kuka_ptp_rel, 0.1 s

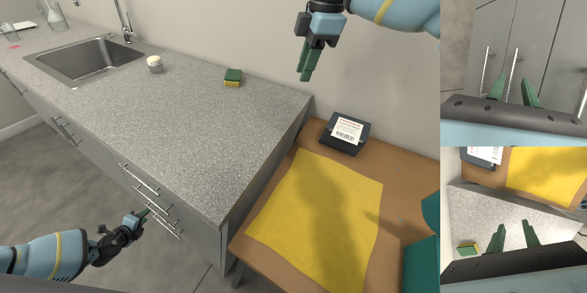R joints 133 9 -88 41 98 -105 -57, 649 -134 627, 0 1 -100, -100 -1 0, 36. L joints 58 51 -94 80 -49 -33 26, 472 352 75, 78 -10 -62, 56 -31 77, 34. Torso joints 400. Base. Head 7 47. Camera 196 10 831, 68 8 -73, 12 -99 0

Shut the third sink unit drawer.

L: PTP_REL {A1 -0.79, A2 2.59, A3 0.00, A4 3.60, A5 -0.12, A6 -1.21, A7 -0.55}
